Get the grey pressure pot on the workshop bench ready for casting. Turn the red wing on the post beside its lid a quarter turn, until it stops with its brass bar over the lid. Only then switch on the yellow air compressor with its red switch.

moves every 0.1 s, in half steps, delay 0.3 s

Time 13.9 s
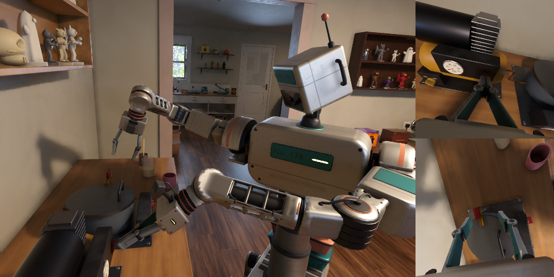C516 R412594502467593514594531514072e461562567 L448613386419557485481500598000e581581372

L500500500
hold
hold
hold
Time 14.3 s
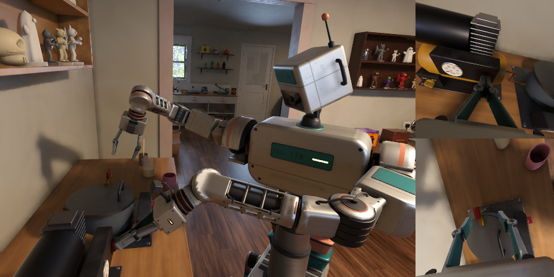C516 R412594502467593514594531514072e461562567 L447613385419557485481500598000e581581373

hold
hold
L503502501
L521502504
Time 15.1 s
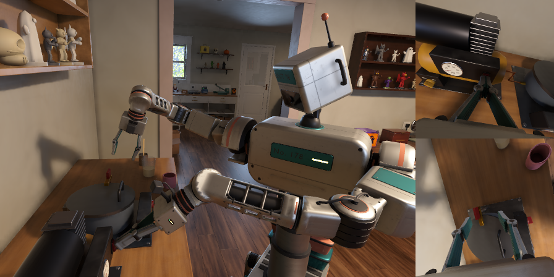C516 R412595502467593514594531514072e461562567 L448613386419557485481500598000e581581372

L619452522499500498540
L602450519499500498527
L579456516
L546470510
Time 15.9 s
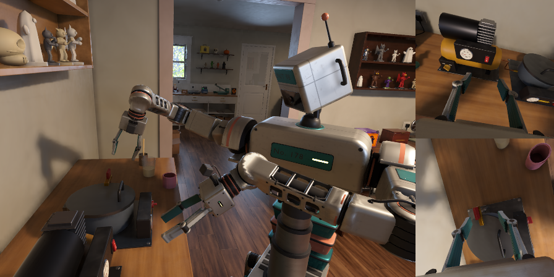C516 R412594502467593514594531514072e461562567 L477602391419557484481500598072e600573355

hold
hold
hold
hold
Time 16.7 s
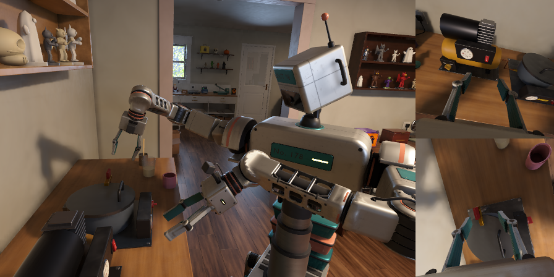C516 R412594502467593514594531514072e461562567 L478601391419557484481500598072e601572355

hold
hold
hold
hold
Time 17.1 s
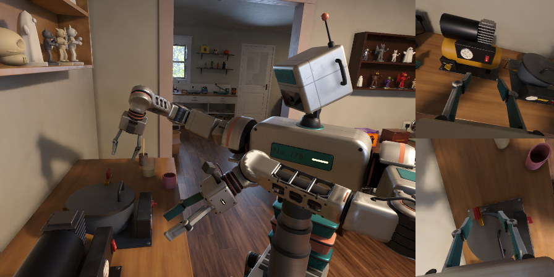C516 R412594502467593514594531514072e461562567 L478601391420557484481500598072e601572355

hold
hold
hold
hold
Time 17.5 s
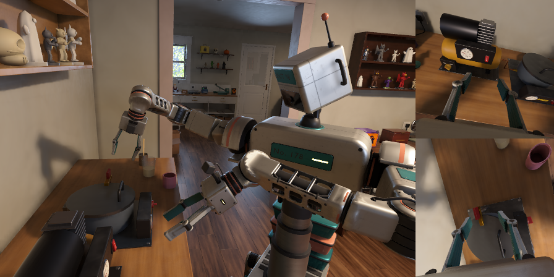C516 R412594502467593514594531514072e461562567 L478601391419557484481500598072e601572355

hold
hold
hold
hold
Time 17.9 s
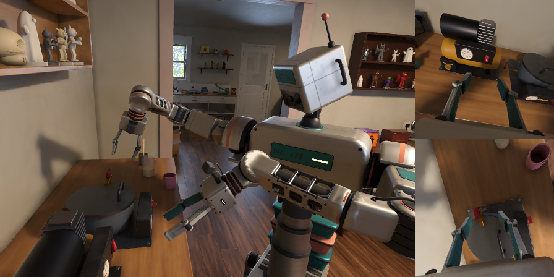C516 R412594502467593514594531514072e461562567 L478601391419557484481500598072e601572355

hold
hold
hold
hold
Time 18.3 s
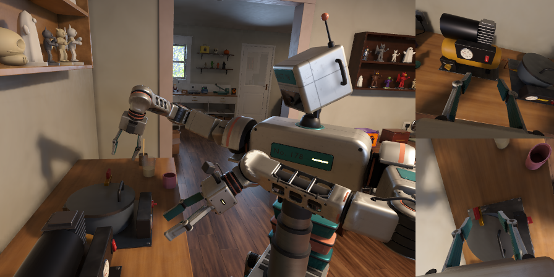C516 R412594502467593514594531514072e461562567 L478601391419557484481500598072e601572355

hold
hold
hold
hold
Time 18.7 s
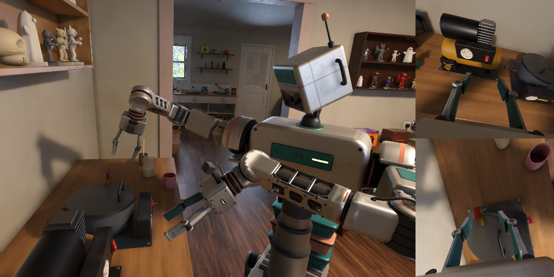C516 R412594502467593514594531514072e461562567 L478601391419557484481500598072e601572355

hold
hold
hold
hold
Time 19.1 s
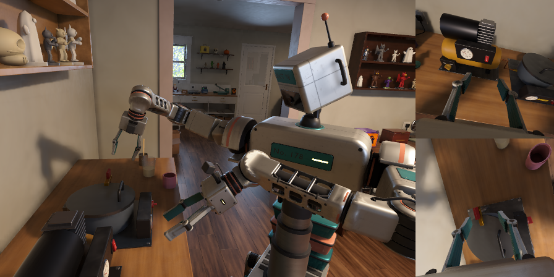C516 R412594502467593514594531514072e461562567 L478601391419557484481500598072e601572355

done
